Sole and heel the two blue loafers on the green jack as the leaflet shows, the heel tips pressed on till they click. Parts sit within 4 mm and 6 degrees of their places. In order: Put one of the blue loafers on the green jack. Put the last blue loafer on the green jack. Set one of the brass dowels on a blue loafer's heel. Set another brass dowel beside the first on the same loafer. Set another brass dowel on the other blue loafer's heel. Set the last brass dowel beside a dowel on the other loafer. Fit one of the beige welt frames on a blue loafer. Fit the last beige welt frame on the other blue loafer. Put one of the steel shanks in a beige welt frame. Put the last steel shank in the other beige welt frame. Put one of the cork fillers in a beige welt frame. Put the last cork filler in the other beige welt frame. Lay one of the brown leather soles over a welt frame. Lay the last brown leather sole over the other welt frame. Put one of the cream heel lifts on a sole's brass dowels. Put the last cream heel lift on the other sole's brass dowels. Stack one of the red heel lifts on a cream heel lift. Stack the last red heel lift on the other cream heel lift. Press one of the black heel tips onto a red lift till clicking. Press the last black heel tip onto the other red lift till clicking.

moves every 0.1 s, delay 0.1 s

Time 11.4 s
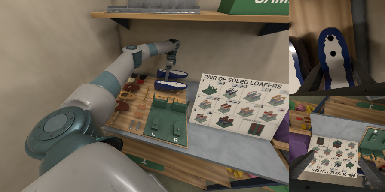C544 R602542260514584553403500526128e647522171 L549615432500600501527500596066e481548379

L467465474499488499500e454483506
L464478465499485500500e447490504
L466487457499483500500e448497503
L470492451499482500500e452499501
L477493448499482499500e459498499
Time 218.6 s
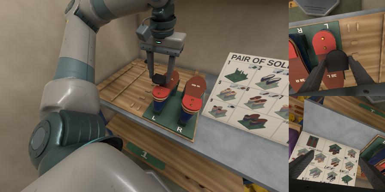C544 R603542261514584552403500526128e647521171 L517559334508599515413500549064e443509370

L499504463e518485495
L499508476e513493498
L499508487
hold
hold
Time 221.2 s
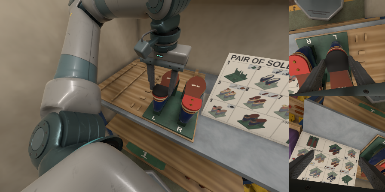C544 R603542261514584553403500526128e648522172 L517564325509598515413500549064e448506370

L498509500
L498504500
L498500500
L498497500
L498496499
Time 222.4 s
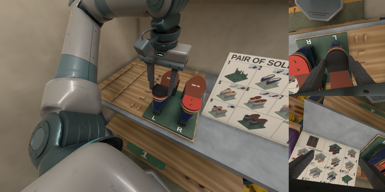C544 R603542261514584553403500526128e647521171 L517564324508599514413500549075e448506370

hold
L499499500
L499491503
L499483509500500500503
L498481526501500500500
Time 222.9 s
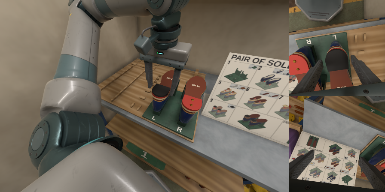C544 R603542261514584553403500526128e647521171 L517562325508599513413500549080e447506370

L498483544
L498490559501500499500
L498496566501500499500
L499501569502500499500e476526506
L500505570e481524505
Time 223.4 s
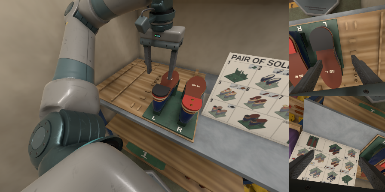C544 R603542261514584553403500526128e647522171 L517557345509599514413501550083e439513371

L502508570503499499500e485522504
L503512569
L505517568503499499500
L506520567503500499500
L505523566503500499500
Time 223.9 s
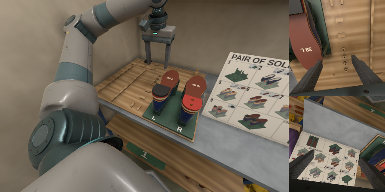C544 R603542261514584553403500526128e647521171 L519562377509598516413501549083e433524374

L503524566503500499500
L500524566503500499500e499515504
L498523567503500499500
L495521567503500499500
L494519567503500499500
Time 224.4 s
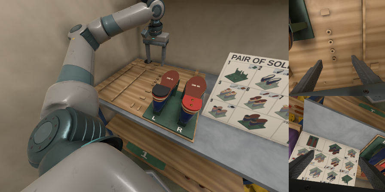C544 R603542261514584553403500526128e647521171 L519572402510598518413500549083e432530375

L492517568503500499500
L491516568503499499500
L491515568503499499500e514505504
L490516568503500499500
L490515567503500499500
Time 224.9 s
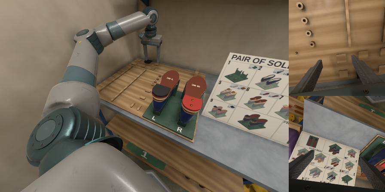C544 R603542261514584553403500526128e647521171 L515580434511597520413500549083e437535377

L490515567503500499500
L490515565
L490514562
L491513554
L493512546
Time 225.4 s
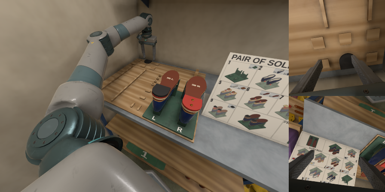C544 R603542261514584553403500526128e647521171 L511586458512597521413501549083e447537379

L495512534
L497512524
L499508513
L500503505502500500500
hold
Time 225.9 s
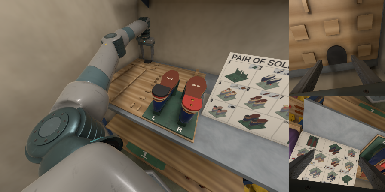C544 R603542261514584552403500526128e647521171 L509591471512597522413500549083e462539380

L500499499
hold
hold
L500505499
L500510498
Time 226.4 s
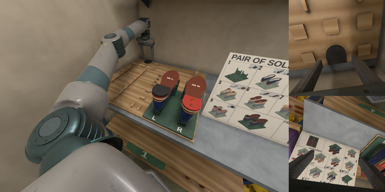C544 R603542261514584552403500526128e647521171 L509592471512597523413500549083e462540381

L499515498
L499515499
L500513499
L500510498
L500505498
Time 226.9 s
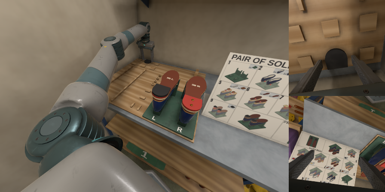C544 R603542261514584552403500526128e647521171 L509598471512597522413500549083e460543381

hold
hold
L500499499500500500460
L500499499500500500460
L500499498500500500460
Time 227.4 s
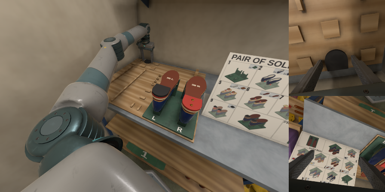C544 R603542261514584552403500526128e647521171 L509599471512597522413500549064e460544381

L500499498500500500490
L500497498500500500490
L501486495500500500490e501491498
L502473489
L505463476
L507462462
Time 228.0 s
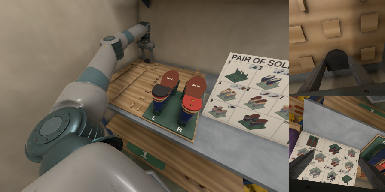C544 R603542261514584552403500526128e647521171 L509596470512597523413500549064e459541381

L510465450
L512468443
L514472438e470489494
L515475436e474488493
L515478434
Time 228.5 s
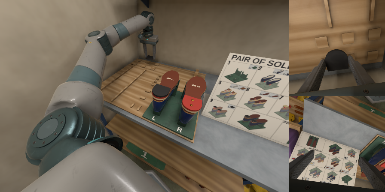C544 R603542261514584552403500526128e647522171 L515581448512596524413499549064e442535378

L515479434
L515481433
L516481433
L516482433
L516482433e503488498
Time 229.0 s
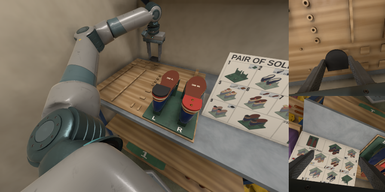C544 R603542261514584552403500526128e647521171 L520573424512596523413499549064e436532377

L516483433499500500500e505487498
L516484433e509485498
L516484433e513486499
L516485433e516484499
L516486432e519483499
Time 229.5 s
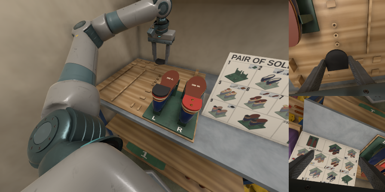C544 R603542261514584552403500526128e647521171 L527566396512596524412499548064e438527376

L515489431499500500500e522481498
L514490431e524480497
L514491431
L513491431
L513492431
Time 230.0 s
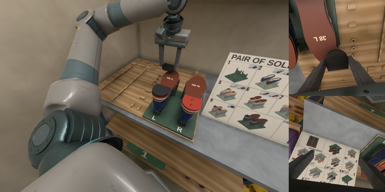C544 R603542261514584552403500526128e647521171 L534561366513596524412499548064e449517374

L512493430
L512494430
L511496430e540470486
L510496431
L510497433
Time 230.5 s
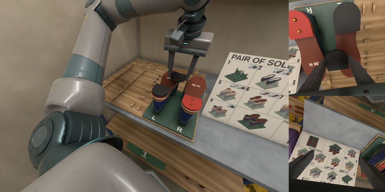C544 R603542261514584552403500526128e647521171 L539559340512596524412499548064e461508371

L509498437
L508501444
L506503453
L504507466
L502509479
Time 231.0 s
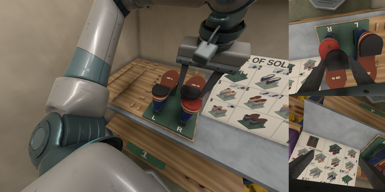C544 R603542261514584553403500526128e647521172 L543559313512596523412499548064e480495361

L500508489
L499504496
hold
hold
L499500500
L499501501
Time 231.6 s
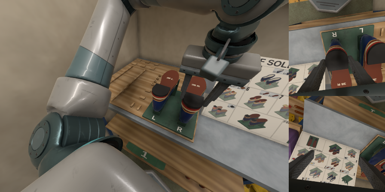C544 R603542261514584553403500526128e647521171 L543562309512597523412500548064e482494361

L499503501
L499503500
L498505500
L498506499
L498508499
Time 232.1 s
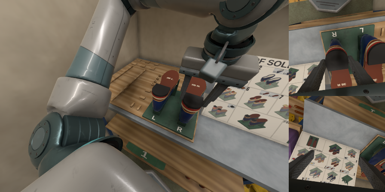C544 R603542261514584553403500526128e647521171 L543563310512597523412500548064e483495361

L498511500
L498513500
L498514499
L498514499
hold
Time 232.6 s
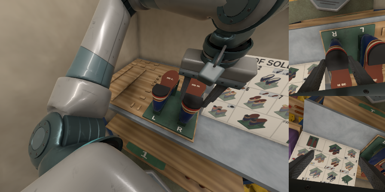C544 R603542261514584553403500526128e647522172 L544563310513596524412500548064e483495361

L498510499
L498505499
L498501499
L498497499
hold
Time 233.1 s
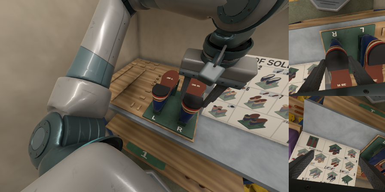C544 R603542261514584553403500526128e647521172 L544563310513596523412500548064e483495361

hold
hold
hold
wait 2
L498499499500500500516
hold
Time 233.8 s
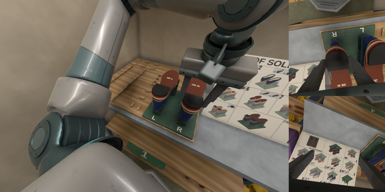C544 R603542261514584553403500526128e647521171 L543563310513597523412500548072e483495361

L498499499
hold
L499498500
L497486501
L494473504499500501500
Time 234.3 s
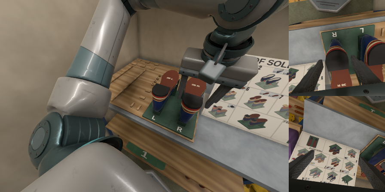C544 R603542261514584553403500526128e647521171 L543563310512597523412500548080e483495361

L487461510498500501500
L480458516497500501500
L477460519497500501500
L478466519497500501500
L481473516
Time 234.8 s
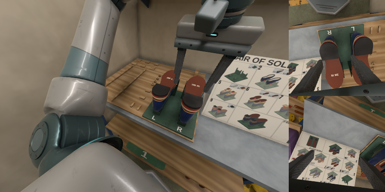C544 R603542261514584553403500526128e647521171 L537546316511598519413501548080e470493362

L485479512499500501500
L490487507
hold
hold
hold
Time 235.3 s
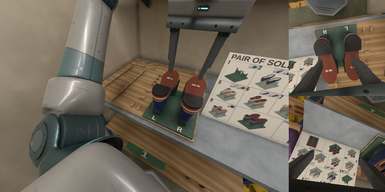C544 R603542261514584553403500526128e647521171 L533541319510598518413500549080e465493363

hold
hold
hold
hold
hold
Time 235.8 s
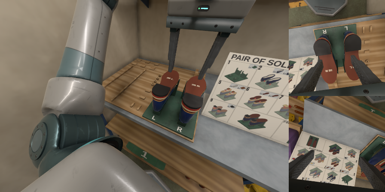C544 R603542261514584553403500526128e647521171 L533541319510598518413500548080e465493363

hold
hold
hold
hold
hold
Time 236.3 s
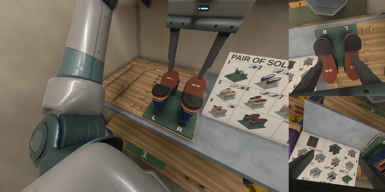C544 R603542261514584553403500526128e647521171 L533541319510598518413500548080e465493363

done
